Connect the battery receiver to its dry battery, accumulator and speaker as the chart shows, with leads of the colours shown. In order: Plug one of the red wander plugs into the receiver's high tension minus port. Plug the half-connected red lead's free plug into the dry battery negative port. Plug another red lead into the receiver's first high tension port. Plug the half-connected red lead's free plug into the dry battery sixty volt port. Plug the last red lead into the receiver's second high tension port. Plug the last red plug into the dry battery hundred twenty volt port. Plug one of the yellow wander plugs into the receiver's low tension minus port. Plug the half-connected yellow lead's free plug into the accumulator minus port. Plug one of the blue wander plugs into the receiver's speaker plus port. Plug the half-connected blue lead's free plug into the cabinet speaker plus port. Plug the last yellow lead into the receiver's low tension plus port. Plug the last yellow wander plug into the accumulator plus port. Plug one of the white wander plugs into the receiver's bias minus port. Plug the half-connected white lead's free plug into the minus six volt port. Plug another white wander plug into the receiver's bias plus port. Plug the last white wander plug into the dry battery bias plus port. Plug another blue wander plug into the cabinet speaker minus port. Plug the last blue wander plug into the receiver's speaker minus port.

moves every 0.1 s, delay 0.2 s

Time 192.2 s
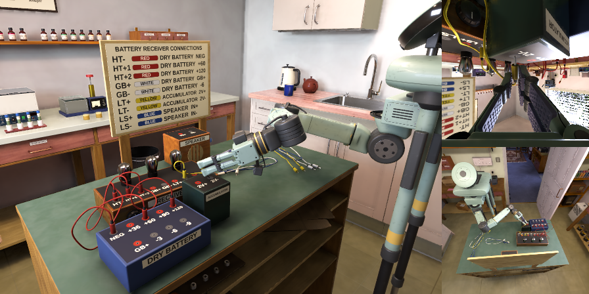C520 R491579433410543503496500400010e562566520

R505500501500500493500
R504499501500500487500
R503499501500500483500e499493494
R503499501499500480500
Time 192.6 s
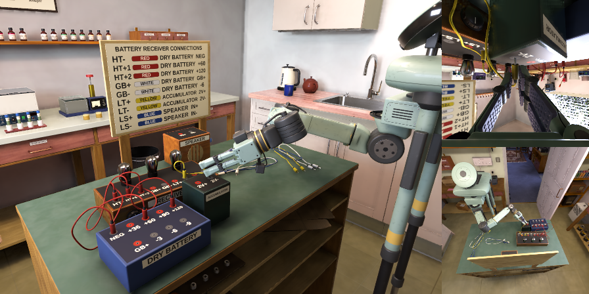C520 R493579433416554503497499400011e562566519

R503500501499500479500
R501501501500500478500
R500501501500500477500
R499502500500500479490
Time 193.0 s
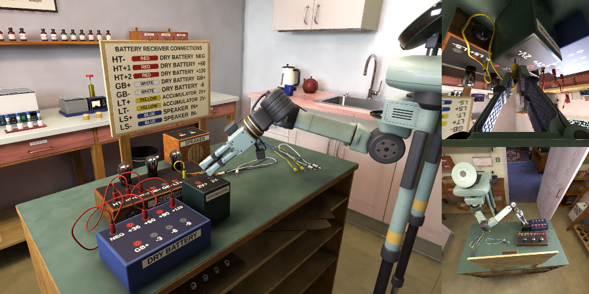C520 R493579434437578502496499400011e560563514

R499506500500500487500
R499509500500500494500
R500509501500499497500
hold
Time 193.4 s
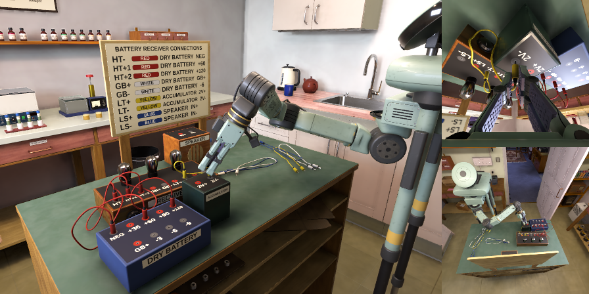C520 R493579434449586502496499400010e559562508

hold
R501507500501500501500
R502504500501500505500e502499507
R502504500501500508500e503499510
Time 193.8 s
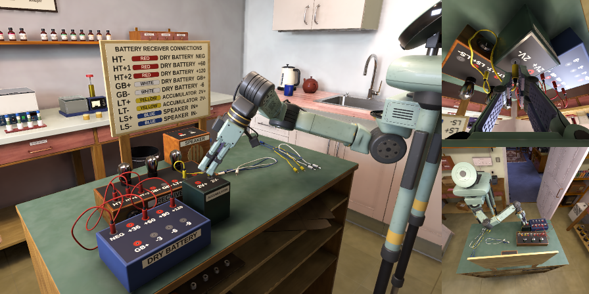C520 R493579433447584502496499400010e559563509

R503504501501500511500
R504505500501500512500
R504505500500500510500
R501505501500500504500
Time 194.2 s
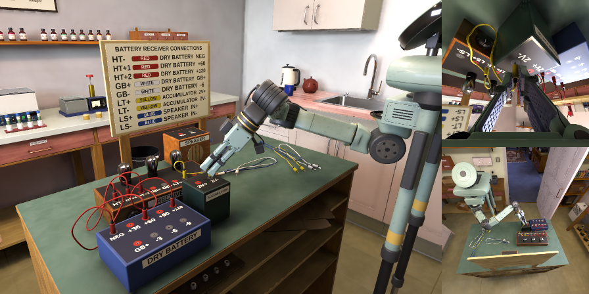C520 R495580433433574502496500400010e560563514

R499506501500500497500
hold
hold
hold
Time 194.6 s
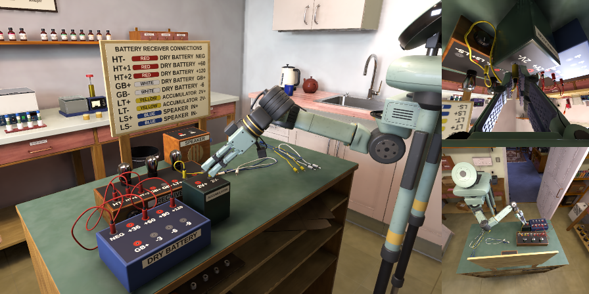C520 R495580433432574502496499400010e561564515

R499510500
R499514500501500497500
R499516500
R499518501
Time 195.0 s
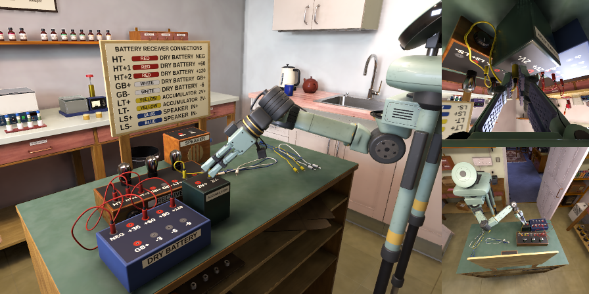C520 R495581433432573502496499400010e560564515

R499515501500500497500
hold
hold
R500509500501500497500
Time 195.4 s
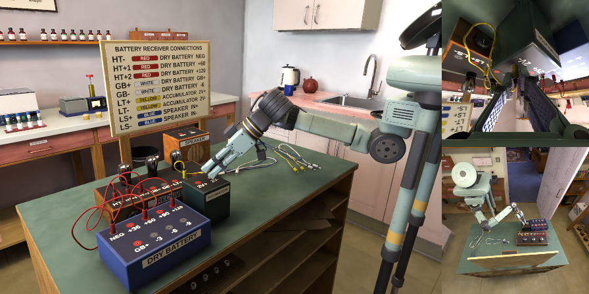C520 R495582433432573502496499400010e560565515

R500505500501500498505
R500502501501500499500
R500499501
hold
hold
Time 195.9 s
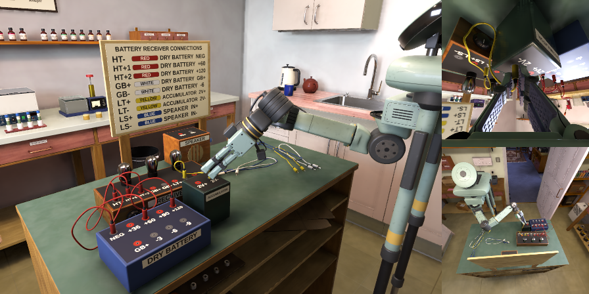C520 R495582433432574502496499400010e560565515

hold
hold
R500499501500500500510
R500499501500500500508
hold
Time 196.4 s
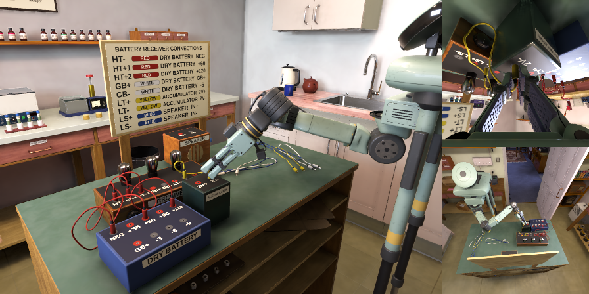C520 R495581434433574502496499400012e560565515

hold
hold
hold
R508491499500500500506e502492501
R517482499e504485502
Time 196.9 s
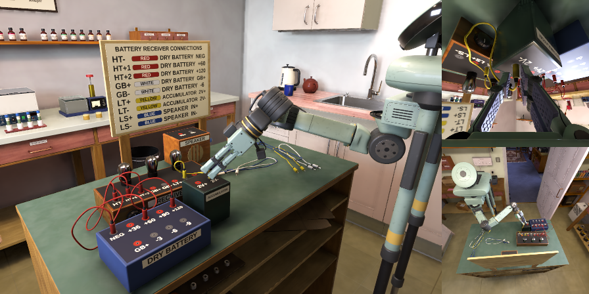C520 R495581434433574502496499400019e560565515

R526471499
R529465500501499500500
R530459505505494497500
R527459515509490494500
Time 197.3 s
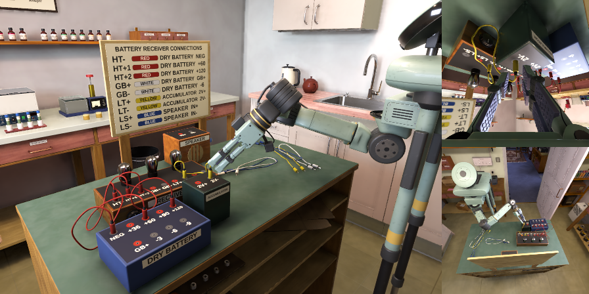C520 R503572433432574502496499400025e562557515

R523476534512486493500e520477528
R518500551513484492500e526488547
R516512559513483491500e526504551
R516516560512482491500e532505553
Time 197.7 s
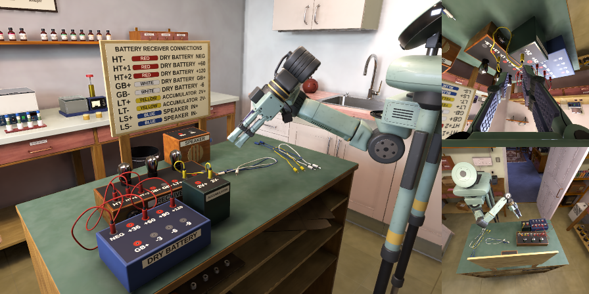C520 R515560447439579502517515403025e570549526

R516516558511482492500e534506549
R517516559512482492500e538506546
R517517559511481491500e540507542
R516517557510481491500e543505538
